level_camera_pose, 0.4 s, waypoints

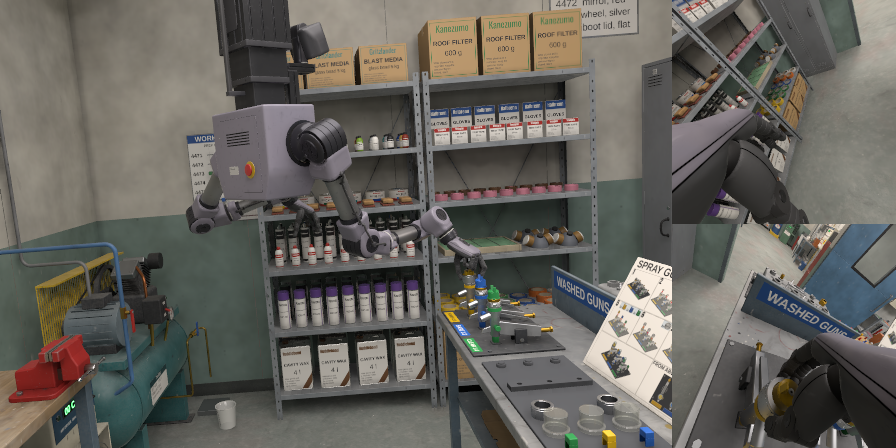R 412 440 1776, 0 100 1, 93 1 -36, 39, tips 14 19 124, 23 73 125, 5 72 125, -12 42 56, -28 40 51. L -139 301 2147, 0 100 0, -76 0 -65, 96, tips 15 12 123, 26 -105 124, 5 -106 125, -16 -106 122, -40 -102 103. Base. Camera 583, -1 13 99, 100 8 0
R603610694500600501593501464039t500500500i500500500m500500500r500500500l500500500 L465575787500600500424500435096t500500500i500500500m500500500r500500500l500500500 B500500500

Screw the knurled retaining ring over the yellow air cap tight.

R603610694500600500538500408024t503518497i499492499m500492497
